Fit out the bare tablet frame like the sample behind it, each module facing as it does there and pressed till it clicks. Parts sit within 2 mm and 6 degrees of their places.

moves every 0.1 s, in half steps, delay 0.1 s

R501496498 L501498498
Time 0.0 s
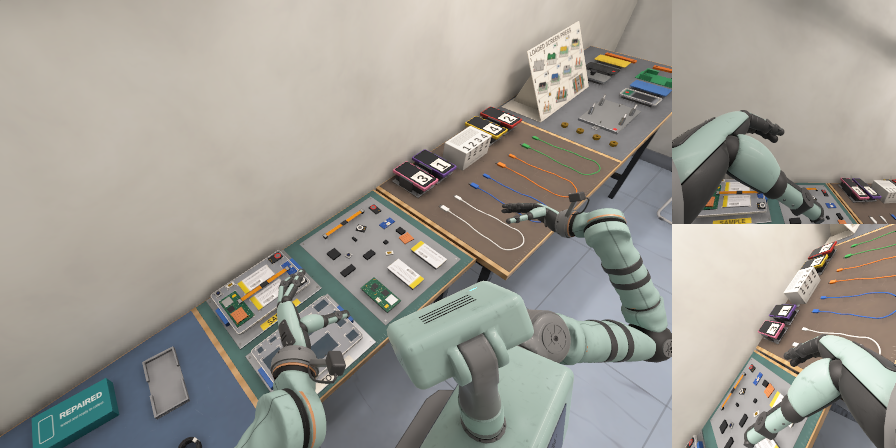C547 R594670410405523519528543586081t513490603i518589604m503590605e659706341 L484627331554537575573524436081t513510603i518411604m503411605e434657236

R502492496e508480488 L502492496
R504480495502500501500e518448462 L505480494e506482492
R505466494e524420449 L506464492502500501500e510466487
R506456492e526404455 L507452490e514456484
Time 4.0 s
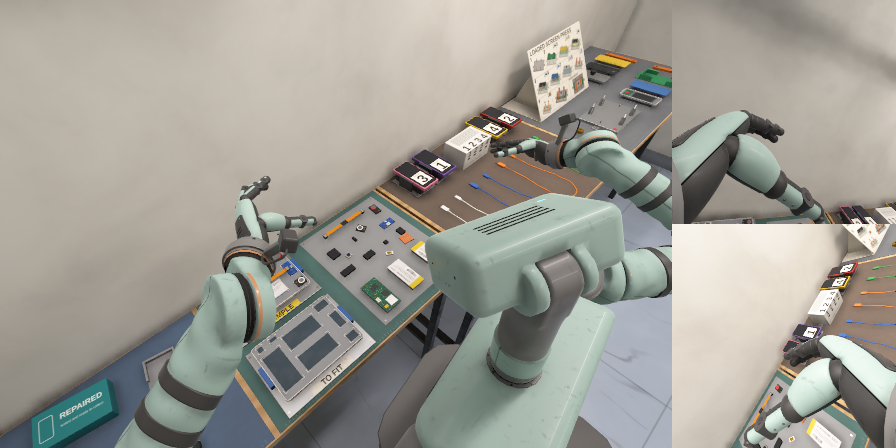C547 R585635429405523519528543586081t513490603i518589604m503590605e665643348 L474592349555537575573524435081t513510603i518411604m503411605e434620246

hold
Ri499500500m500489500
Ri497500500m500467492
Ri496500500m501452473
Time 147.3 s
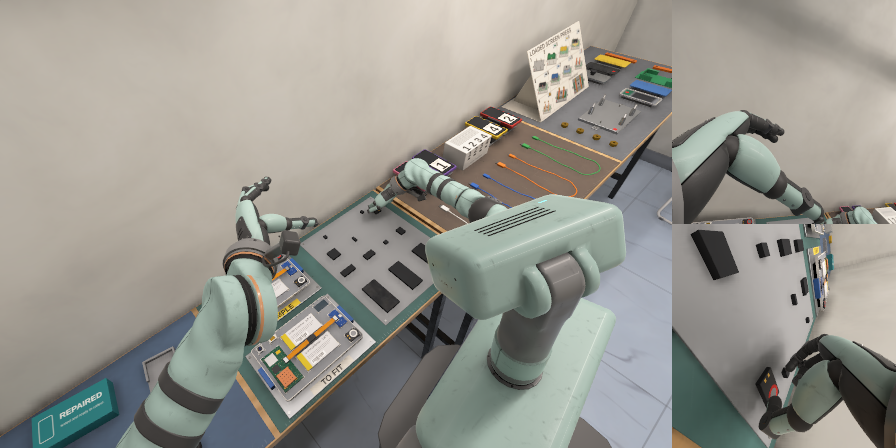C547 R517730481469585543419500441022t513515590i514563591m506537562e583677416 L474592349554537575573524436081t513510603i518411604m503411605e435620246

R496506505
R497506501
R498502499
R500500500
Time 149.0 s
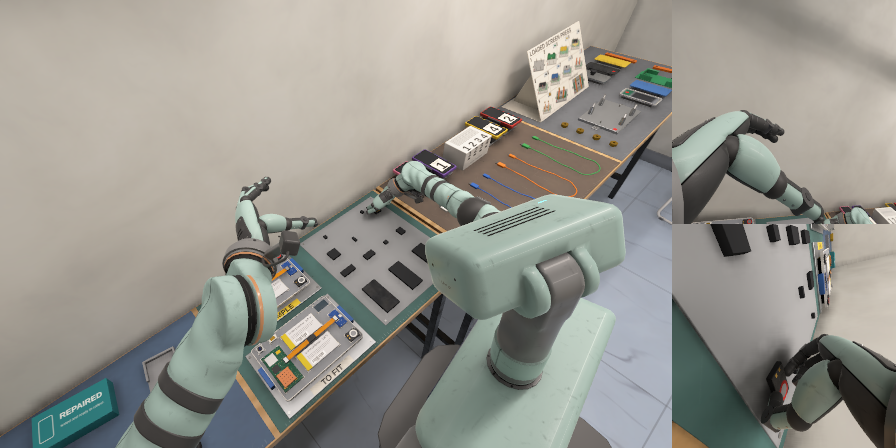C547 R516733483469585543419500441014t514520590i514555592m506537562e577676416 L474592349554537575573524436081t513510603i518411604m503411605e435620246

Rt501505498i501495497m500500497
Rt501506498
Rt501507498i501493498m500500497
R502496496m500500497
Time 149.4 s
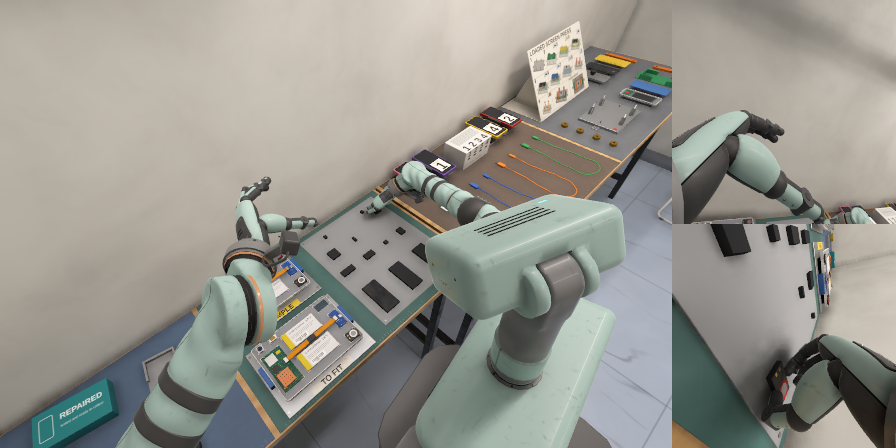C547 R516733483469585543419500441013t514521590i514555591m506537559e577676416 L474592349554537575573524436081t513510603i518411604m503411605e435620246

hold
Rm500500497
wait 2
R501488498m500500498
R500480496500502500500
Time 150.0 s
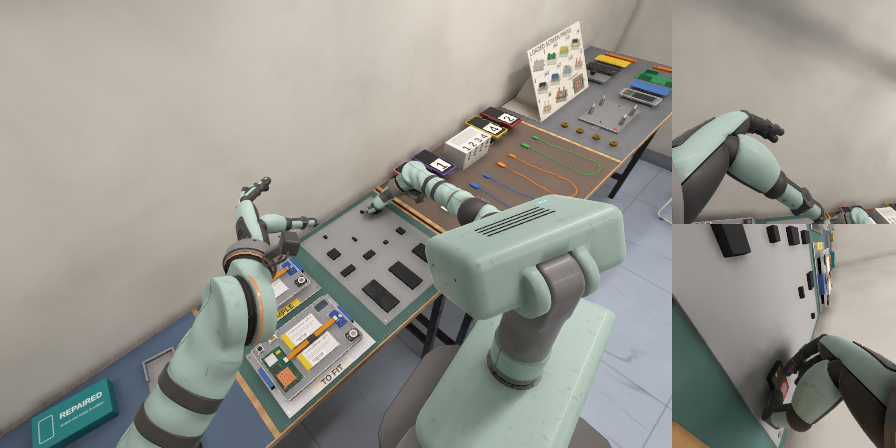C547 R516732483469585543419500441012t514522591i514556592m506537555e578676417 L474592349554537575573524436081t513510603i518411604m503411605e435620246

R498468490500508500500
R494456480500516500500m500501498
R484454459500524500500
R474460437500530500500
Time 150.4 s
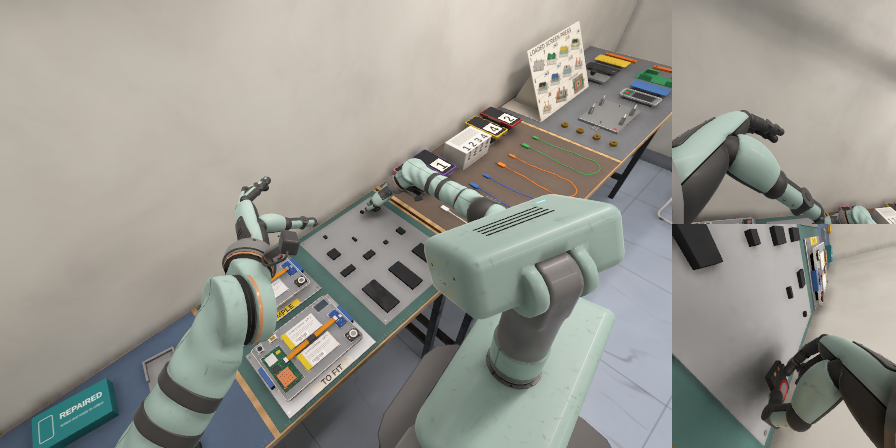C547 R515726481472585545415500447012t515521591i514556592m506537554e586676416 L474592349555537575573524435081t513510603i518411604m503411605e435620246

R464468421500532500500
R460478411499534502500
R458486407499536502500
R456490406499536502500
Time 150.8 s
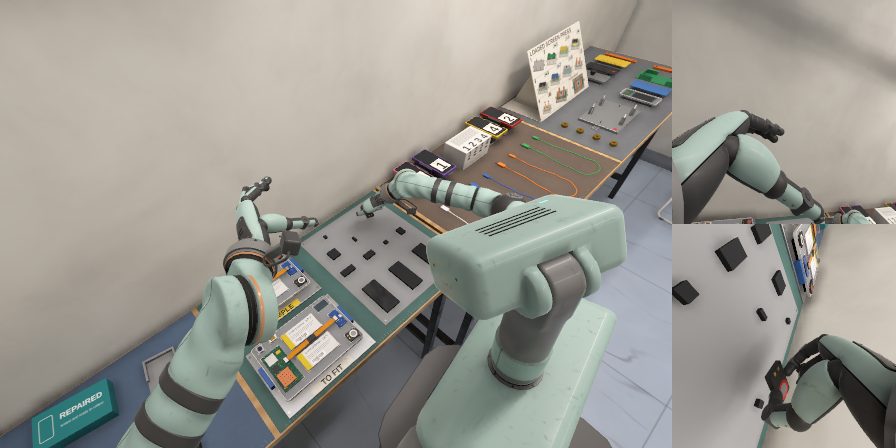C547 R509720466485585551405501469013t515522591i514556592m506538552e599674416 L474592349554537575573524435081t513510603i518411604m503411605e435620246

R457494409499536502500
R460494411499536502500e461560475
R459494412499536502500
R459496412500538500500
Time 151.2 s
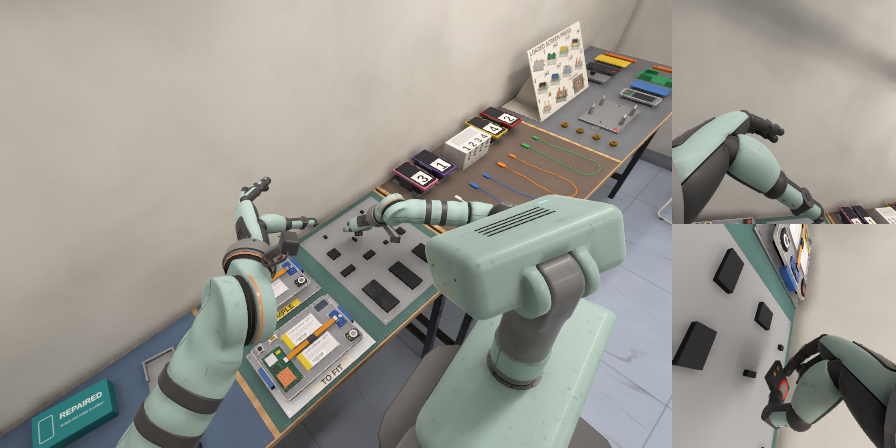C547 R500719446498585553400500496013t515522591i514556592m506538552e596682413 L474592349554537575573524435081t513510603i518411604m503411605e435620246

R458496412500538500500
R459496412500538500500
R459496412500536500500
R459496412500536500500
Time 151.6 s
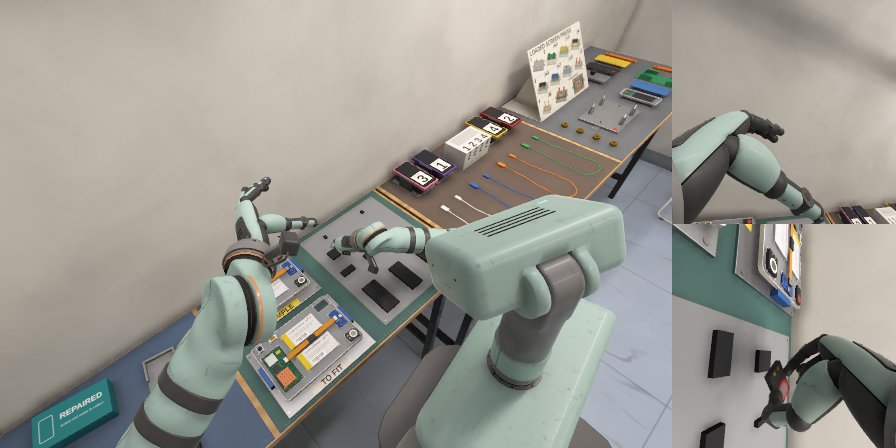C547 R490719424515585551404500528013t515522591i514556592m506538552e575698400 L474592349554537575573524436081t513510603i518411604m503411605e435620246

R459498412501538498500
R462498411501538498500
R461498413502536501500
R462500416502534501500
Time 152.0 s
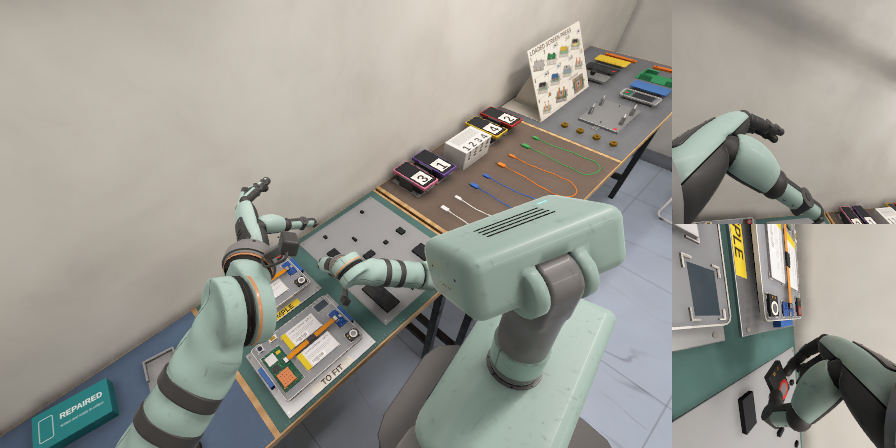C547 R482719407527585545414500551013t515522591i514556592m506538552e560705385 L474592349554537575573524436081t513510603i518411604m503411605e435619246

R467502425501530498500
R473506436501526498500e445490439
R479512450500522500500e461484466
R487516467500518500500e473486483
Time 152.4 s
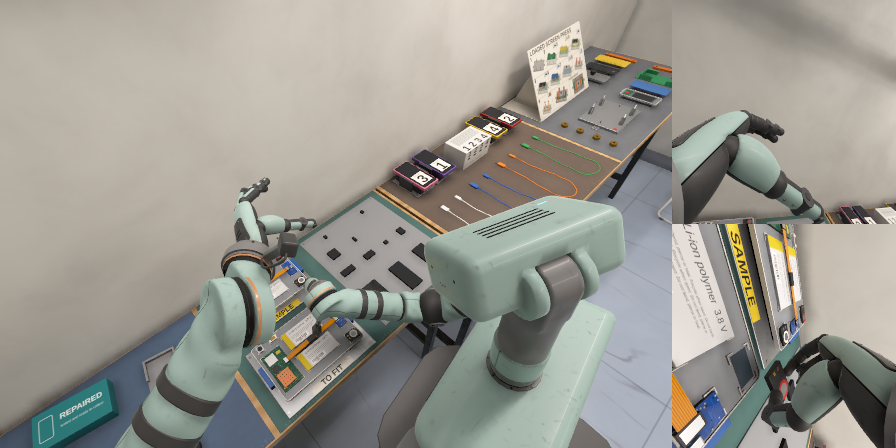C547 R474721389538584538430500571013t515522591i514556592m506538552e543705365 L473592348554537575573524436081t513510603i518411604m503411605e435619246

R494516484499510502500t499506498e486492496
R501514494499504502500e496496505
hold
hold
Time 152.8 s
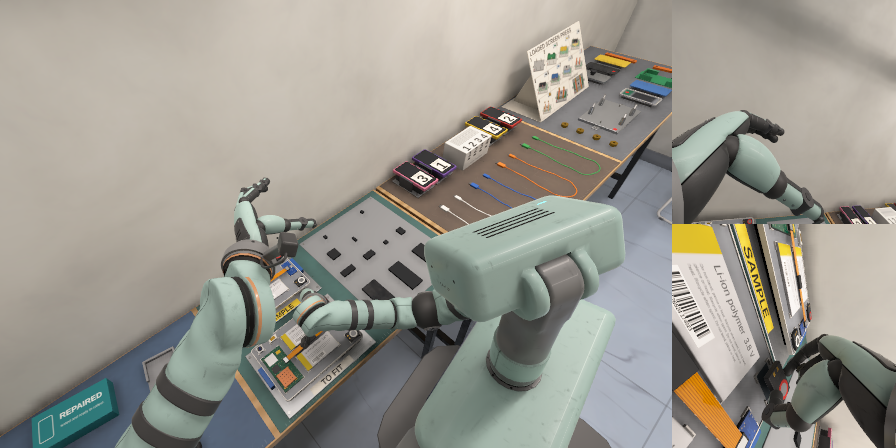C547 R472724385540585535435500576013t514522591i514555592m506538552e542704364 L474592349554537575573524436081t513510603i518411604m503411605e435619246

hold
hold
R502498501
R504500502
hold
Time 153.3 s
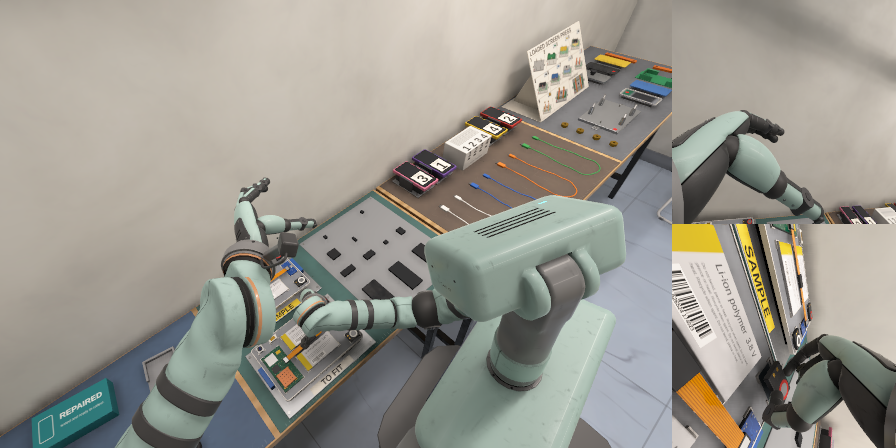C547 R472724385540585535435500576013t514522591i514555592m506538552e542704365 L474592348554537575573524436081t513510603i518411604m503411605e435619246

hold
hold
R504498502496502503500
R504500502490504506500e503500512
R504502502490502506500
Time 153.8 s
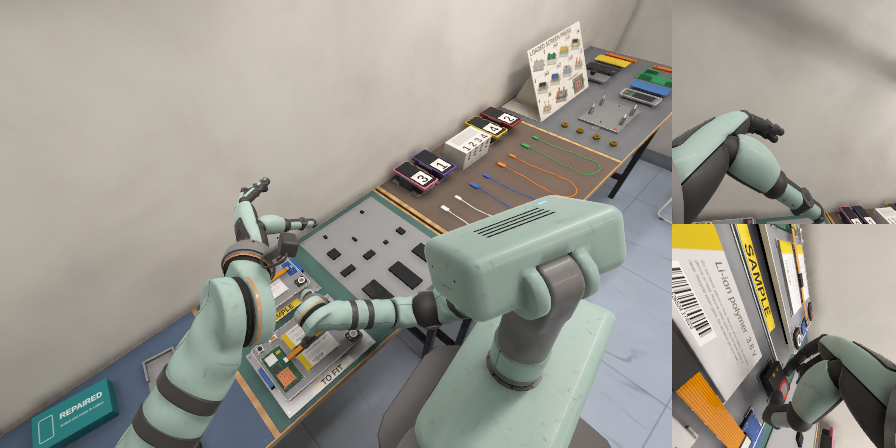C547 R473725386540585534435500576013t514522591i514555592m506538552e542704365 L474592348554537575573524436081t513510603i518411604m503411605e435619246

R503500504493502506500
R504500502494502504500e502496510
R504502502494502504500
R502502501
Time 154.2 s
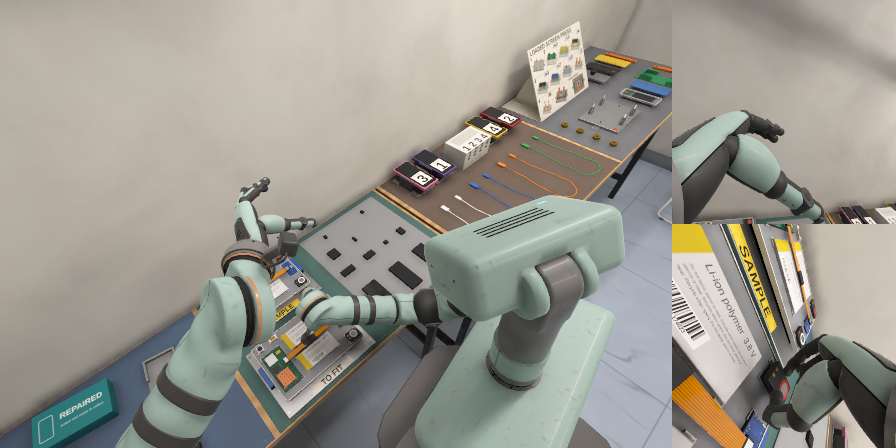C547 R473726386537589527437502577013t514522591i514556592m506538552e543704367 L474592349554537575573524436081t513510603i518411604m503411605e435619246

R503502499
hold
R504500502
hold
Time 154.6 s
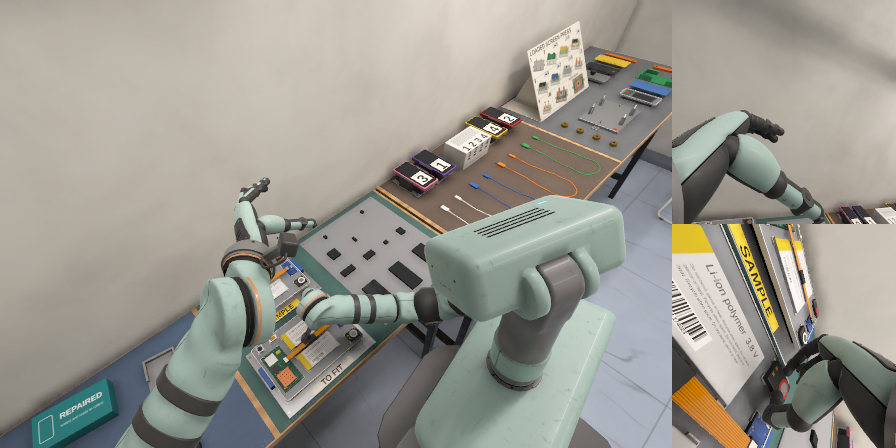C547 R473727386536590526437503578013t513522591i514556592m506538552e543704368 L473592348554537575573524436081t513510603i518411604m503411605e435619246

hold
R503502499t501512494i502486493m500500501
R503504499t503521488i505479487m500500502
R504506502t504525485i506476483m500500501
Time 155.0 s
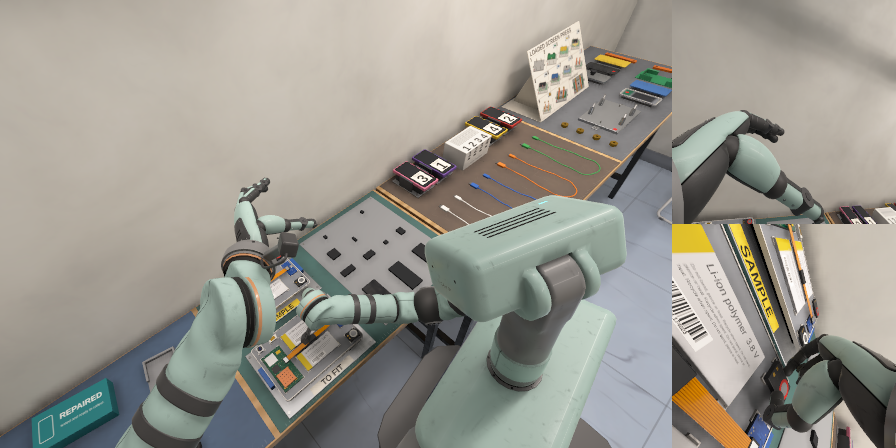C547 R473727386536590526437503578013t513522591i514556592m506538553e543704368 L474592348554537575573524436081t513510603i518411604m503411605e435619246

R504510502t504526485i506474483
R504514502m500500499
R504518502
R504522502
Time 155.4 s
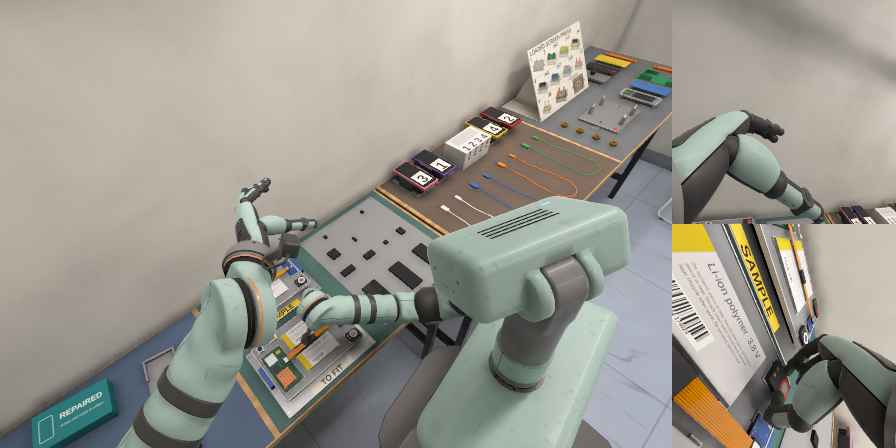C547 R473727386536590526437502578012t513522591i514556592m506538553e543704368 L474592348554537575573524436081t513510603i518411604m503411605e435619246

R504526502
R504528502
hold
R504520502
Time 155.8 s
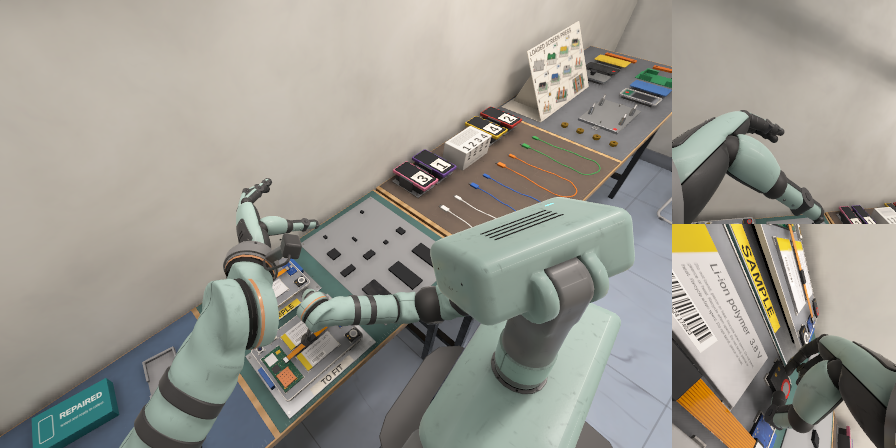C547 R473728386535590527437501578012t512522590i514556591m506538553e543703368 L474592348554537575573524436081t513510603i518411604m503411605e435620246

R505512503
R505506503
R504500502
hold
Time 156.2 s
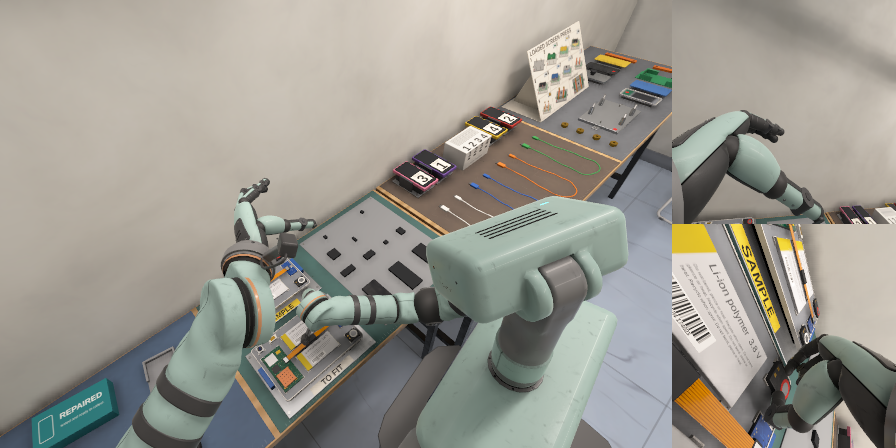C547 R472727386536590526437502578012t512522591i514556592m506538553e543704368 L473592348554537575573524436081t513510603i518411604m503411605e435620246

R505500503
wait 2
R504500500t502515493i502485492
R504498500t500500499i500499500
Rt500499500i500501500
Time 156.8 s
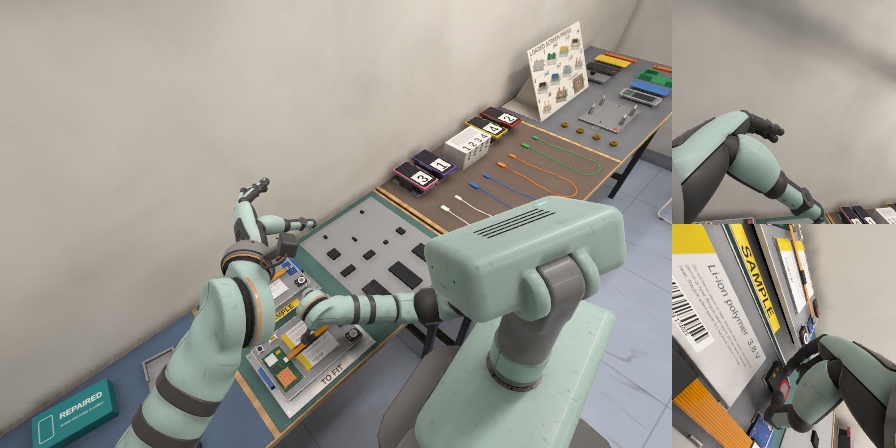C547 R472727386536590526437503578012t512522591i514556592m506538553e543704367 L473592348554537575573524436081t513510603i518411604m503411605e435619246

R505494503t500498500i500502500
R505486503t500497500i500503500
R504478500501500503500t500496500i500503500
R505468498499500513500t500492500i499508499m500499503
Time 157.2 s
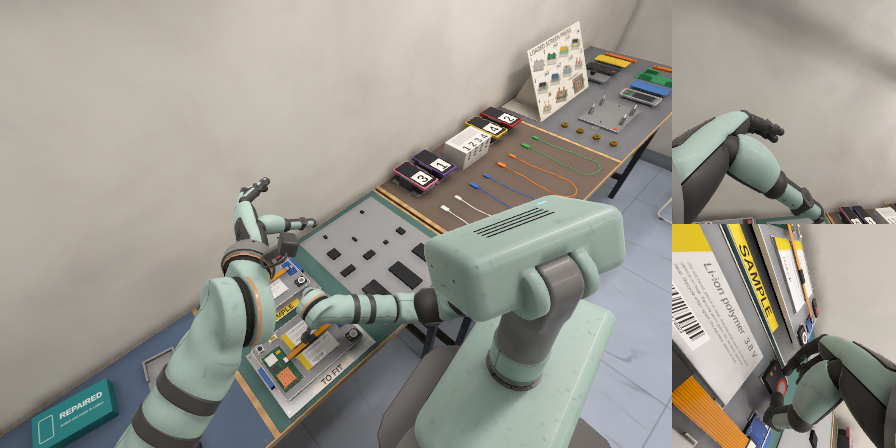C547 R473726386536590526437503578015t512520591i514557592m506538553e543704367 L474592348554537575573524436081t513510603i518411604m503411605e435619246

R508460497497498521500t500489501i499513500m500500505e516508512
R515452496496496527500m500500505e527512517
R524448496495496533500m500500505e535516514
R532450493495498535500i499502500m500500504e541518511
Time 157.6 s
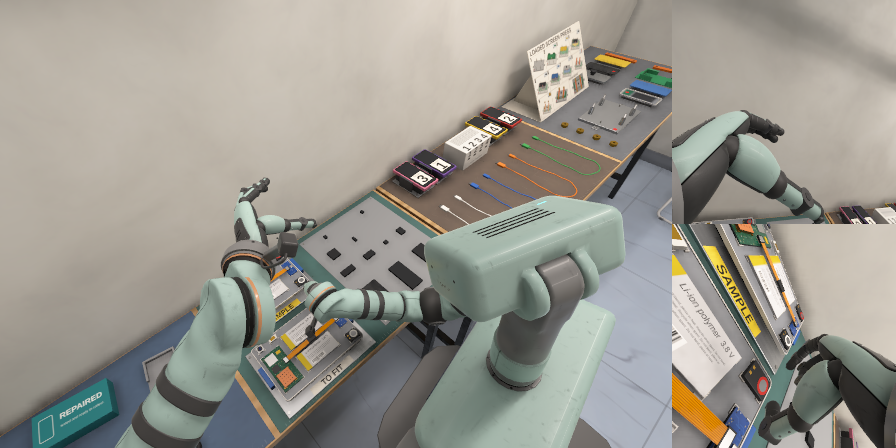C547 R474718385523594525436495577031t512510592i513569592m506537557e547706369 L473592348555537575573524436081t513510603i518411604m503411605e435619246

R536454490495498533500m500499504
R541458488495496533500
R544462487495496535500
R546466486494496532500
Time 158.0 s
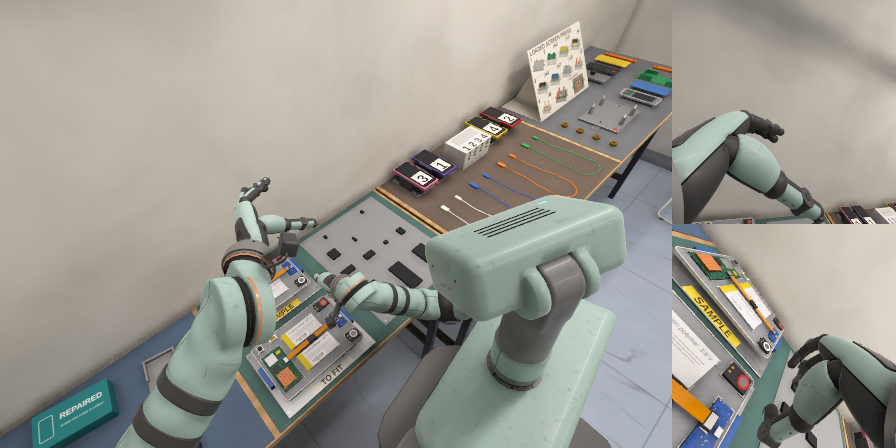C547 R480708383496598521437481575033t512508592i512571592m506536562e558710371 L474592348555537575573524436081t513510603i518411604m503411605e435619246

R546470486494498531500
R542474486495498529500e558506523
R538480489497498525500
R533486491498498519500
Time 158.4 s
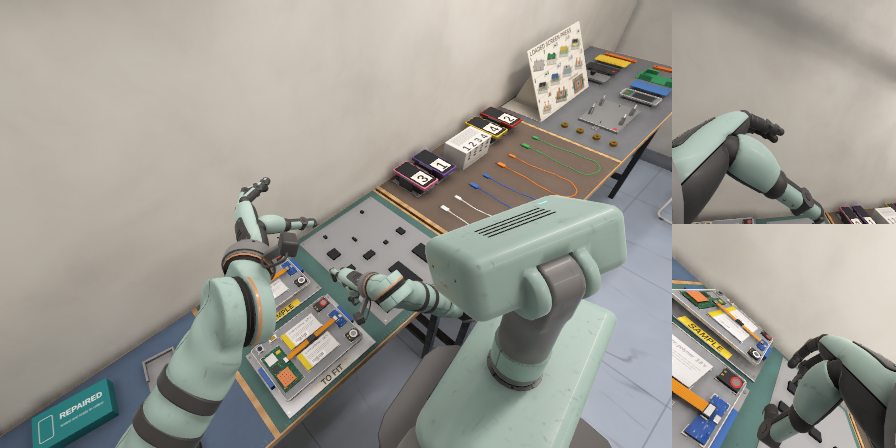C547 R489701380472594517441469575033t512508592i512571592m506536562e571713374 L474592348555537575573524435081t513510603i518411604m503411605e435620246

R526486492498498514500
R519490493498498508500
R515492496498500504500
hold
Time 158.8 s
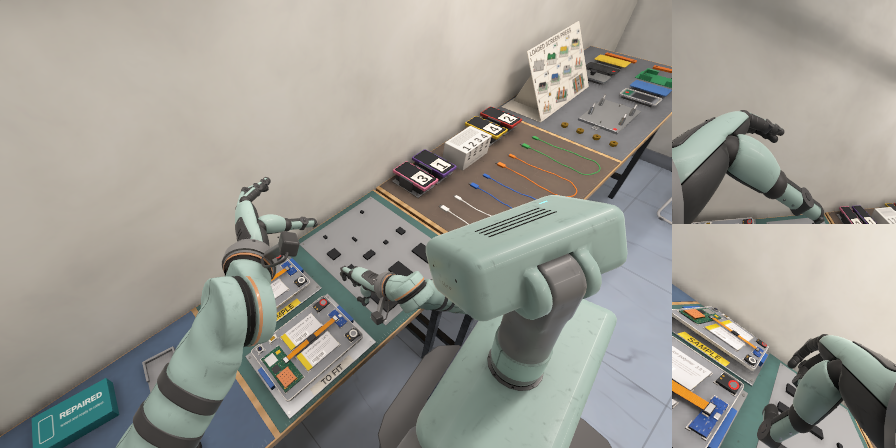C547 R495699378461591515444464574033t512508592i512571592m506536562e580714376 L474592349554537575573524436081t513510603i518411604m503411605e435620246

hold
hold
R503498499
hold
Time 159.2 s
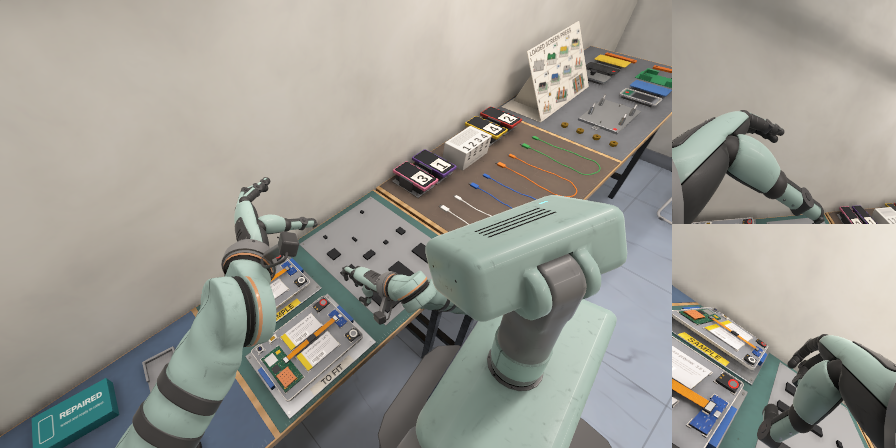C547 R495698378460591514444464575033t512508592i512571592m506536562e580714376 L474592349554537575573524436081t513510603i518411604m503411605e435620246

hold
hold
hold
hold
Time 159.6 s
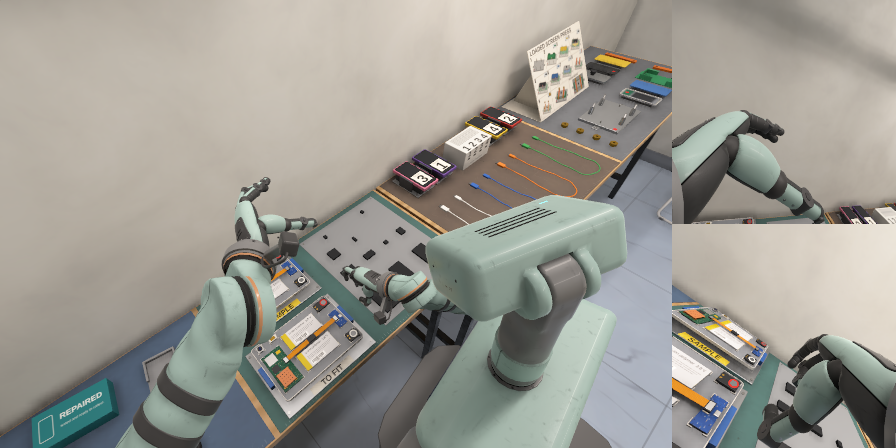C547 R495698378460591514444464575033t512508592i512571592m506536562e580714376 L474592349554537575573524436081t513510603i518411604m503411605e435620246

hold
hold
hold
hold
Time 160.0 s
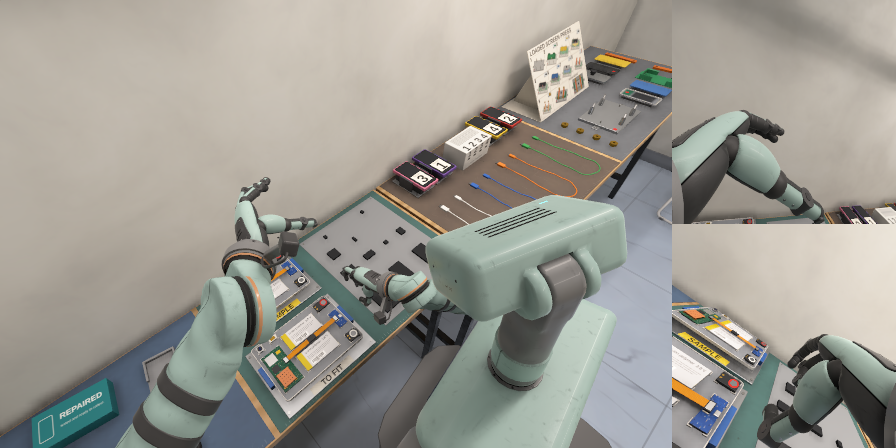C547 R495698378460591514444464575033t512508592i512571592m506536562e580714376 L474592349554537575573524436081t513510603i518411604m503411605e435620246

done
